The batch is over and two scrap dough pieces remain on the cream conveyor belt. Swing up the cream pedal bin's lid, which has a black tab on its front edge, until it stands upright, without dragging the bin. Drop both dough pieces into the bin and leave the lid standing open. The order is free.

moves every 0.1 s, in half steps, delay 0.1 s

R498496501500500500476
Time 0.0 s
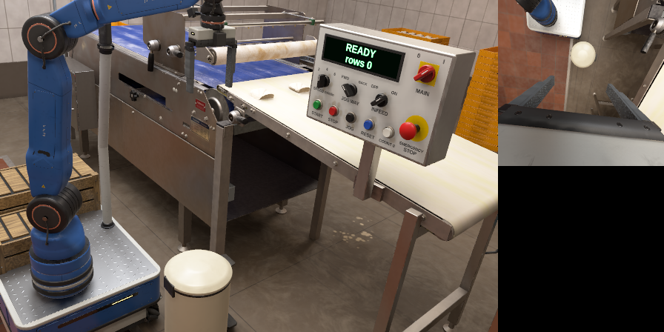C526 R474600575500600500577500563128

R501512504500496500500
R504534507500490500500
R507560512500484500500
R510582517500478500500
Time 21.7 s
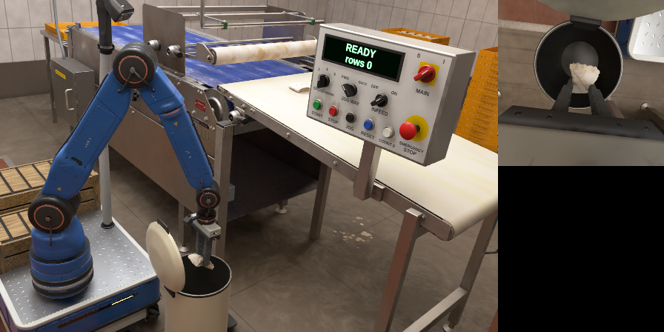C526 R475772588498600499440500580036

R498520491
hold
hold
hold
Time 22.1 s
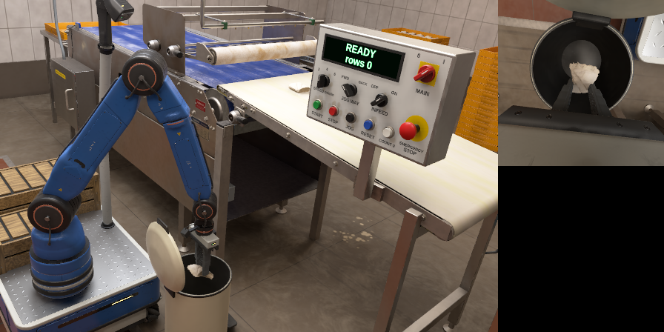C526 R475776586500600500440500580036

R499494502500500500540
R499494502500500500540
R500490500500500500540
R500486500500500500540
R499470502498500501540
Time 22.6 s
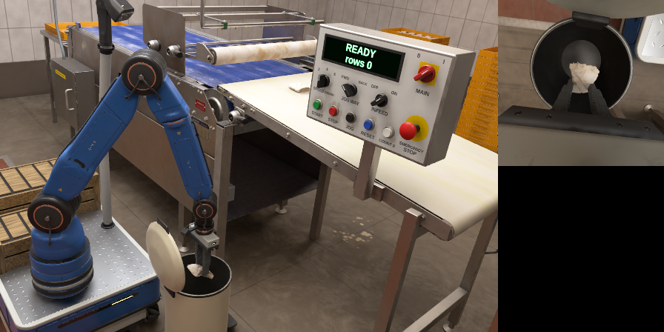C526 R475775586500600500440500580056

R499452502495500505533
R501428504494498507500
R502410509494498507500
R503396513
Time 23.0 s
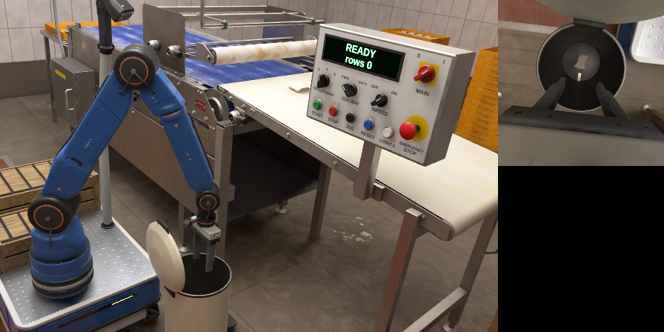C526 R475764587496600497440501580101

R505390514498500501500
R504388516
R505388518502500501500
R505388520505500497500
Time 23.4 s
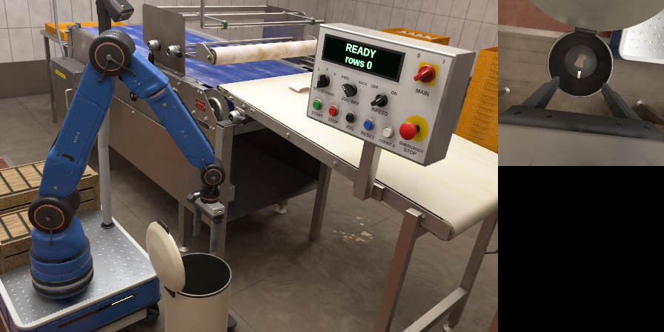C526 R476741590496600495440501580104

R506388522505502495500
R506388524506502493500
R508390525506502493500
R510390525508500494500
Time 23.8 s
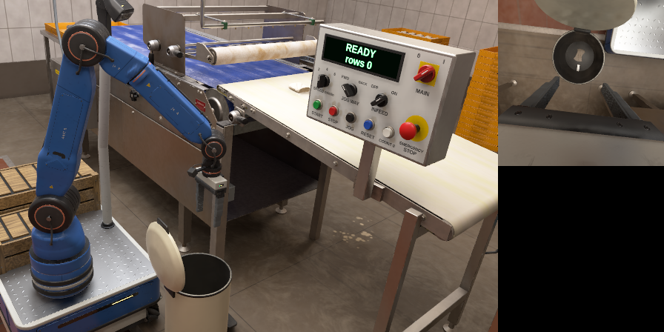C526 R478717595500600499440501580104

R510390530508500492500
R510392532508502492500
R512392532508502492500
R513392535508502492500
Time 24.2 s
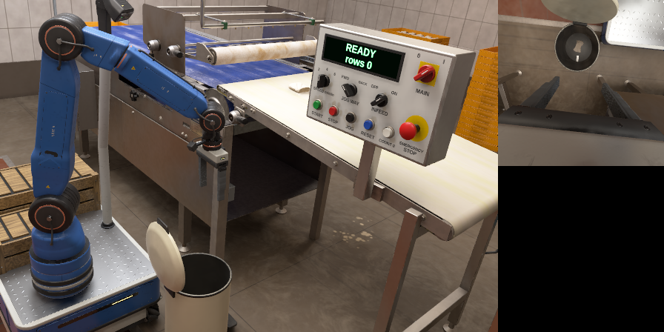C526 R480695601505600505441499581104

R515392537508502494500
R518394540508502494500
R519398543506500493500
R520398547507500491500
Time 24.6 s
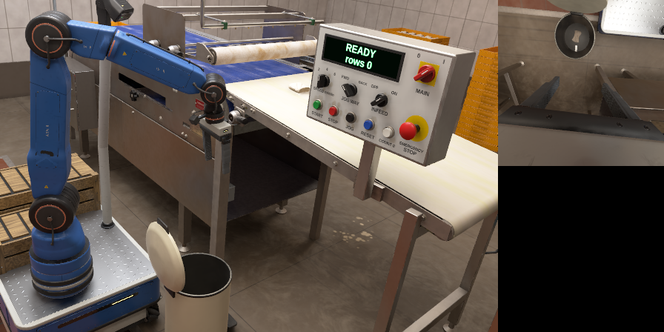C526 R484672609511599510442498582104

R525400551508502492500
R528404556508502494500
R532408558506500493500
R534412563506500493500
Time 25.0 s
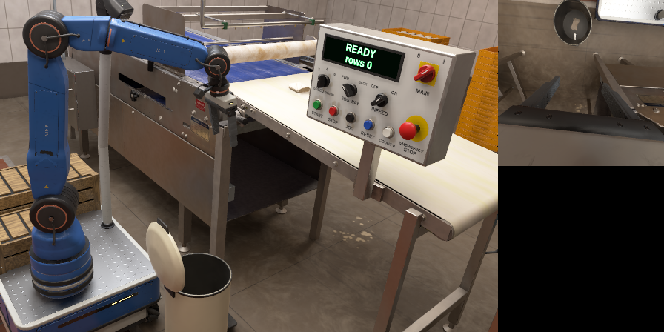C526 R489651620516598514443497582104

R540416567508502494500
R544424572508502494500
R547430577506502493500
R552438583507502491500
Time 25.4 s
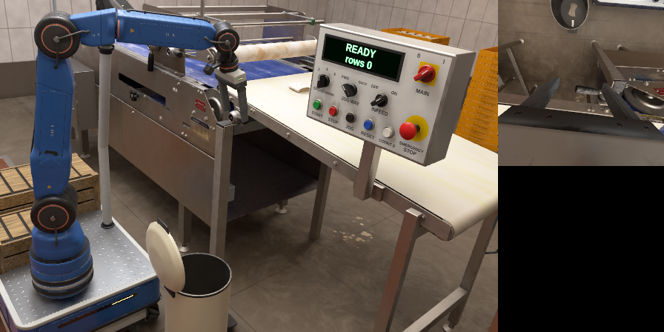C526 R498634634520596518443496582104

R556446584508500492500
R557452586510500492500
R560460589508502492500
R562468592509502490500
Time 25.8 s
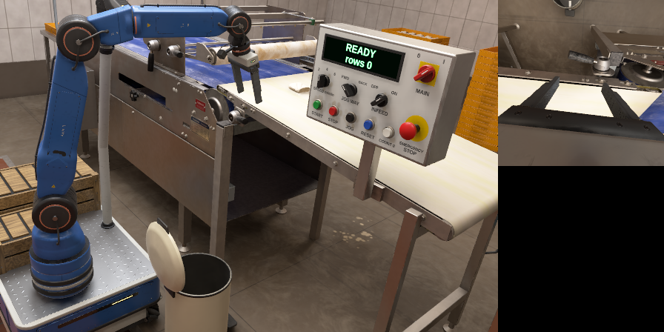C526 R511623652525594523444495583104

R564474592511502491500
R564478590511502489500
R566484593510502488500
R566488593510502488500
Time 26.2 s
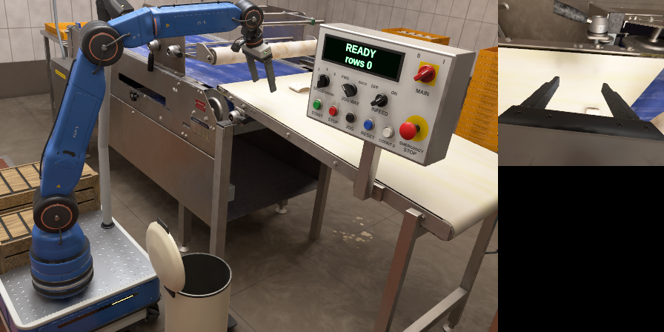C526 R525618672532590528445493583104

R566492593511500491500
R564494590511500491500
R564496592511502489500
R564498592510502488500
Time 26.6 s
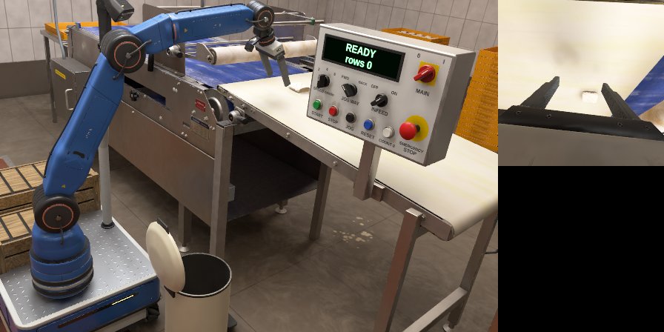C526 R541617694539585534445491583104

R564498590509502490500
R560500585508502492500
R552498575506500493500
R538496558505500495500
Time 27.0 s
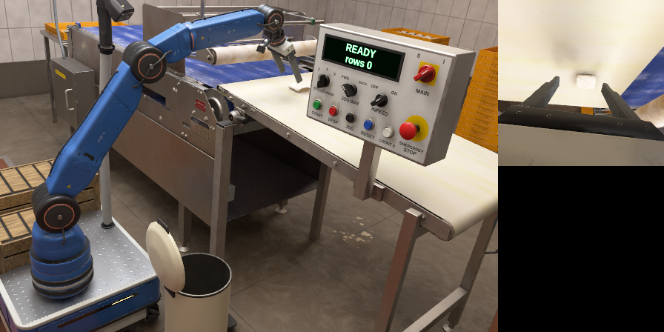C526 R553618710544582538446490584104

R528496541
R513494520503500497500
hold
R496492499
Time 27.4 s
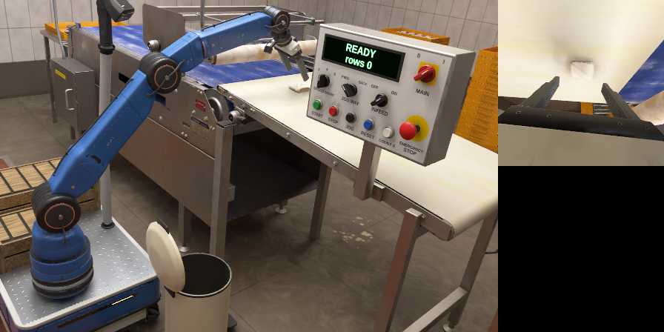C526 R559618718545580539446490583104

hold
R499500502
R508516508
R516538517
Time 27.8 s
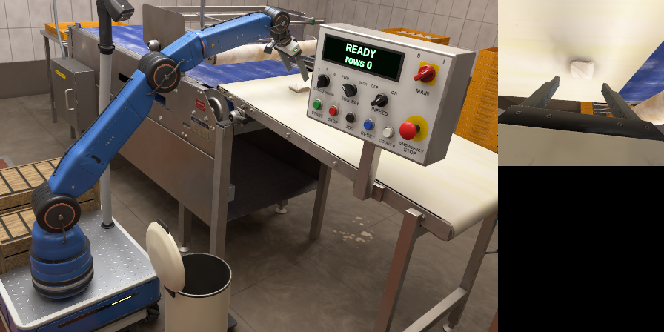C526 R559619718545580540446489583104

R519554522
R517554521
R512544516
R508528510
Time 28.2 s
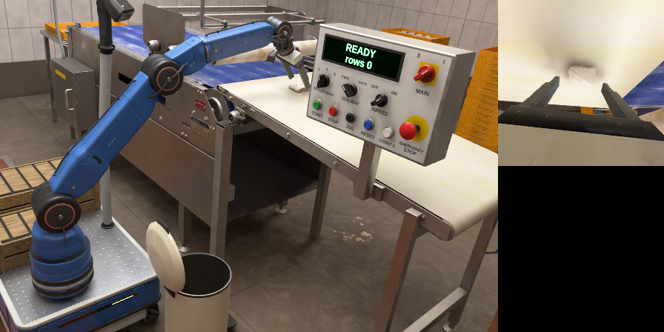C526 R564630722545580540446489583104

R502510507
hold
hold
R496496499
